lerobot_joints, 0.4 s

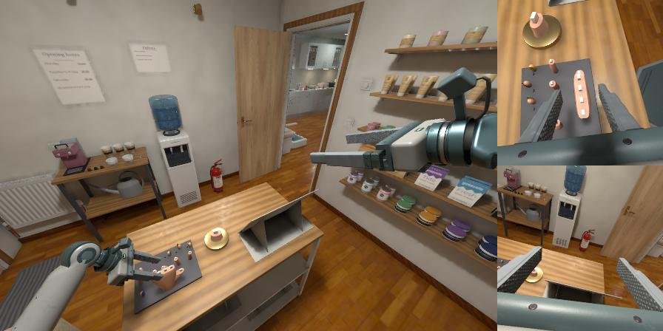R joints 73 51 -23 143 -106 88 39, 525 -184 670, 76 50 -41, 59 -80 12, 128. L joints -6 37 15 115 67 -90 134, 471 382 161, 31 -46 -83, -83 -56 0, 62. Torso joints 892. Base. Camera 144 5 841, 86 5 -52, 6 -100 0
{"right_j1.pos": 72.5, "right_j2.pos": 51.2, "right_j3.pos": -23.4, "right_j4.pos": 143.4, "right_j5.pos": -106.0, "right_j6.pos": 88.4, "right_j7.pos": 38.7, "right_grip.pos": 100, "left_j1.pos": -5.9, "left_j2.pos": 37.3, "left_j3.pos": 14.6, "left_j4.pos": 115.1, "left_j5.pos": 67.0, "left_j6.pos": -89.7, "left_j7.pos": 133.7, "left_grip.pos": 48, "t1.pos": 892.5, "forward.pos": 0.0, "left.pos": 0.0, "turn_left.pos": 0.0}

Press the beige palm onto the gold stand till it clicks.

{"right_j1.pos": 72.5, "right_j2.pos": 51.2, "right_j3.pos": -23.4, "right_j4.pos": 143.4, "right_j5.pos": -106.0, "right_j6.pos": 88.4, "right_j7.pos": 38.7, "right_grip.pos": 100, "left_j1.pos": -5.9, "left_j2.pos": 36.6, "left_j3.pos": 13.6, "left_j4.pos": 114.2, "left_j5.pos": 65.9, "left_j6.pos": -88.9, "left_j7.pos": 132.9, "left_grip.pos": 48, "t1.pos": 892.4, "forward.pos": 0.0, "left.pos": 0.0, "turn_left.pos": 0.0}
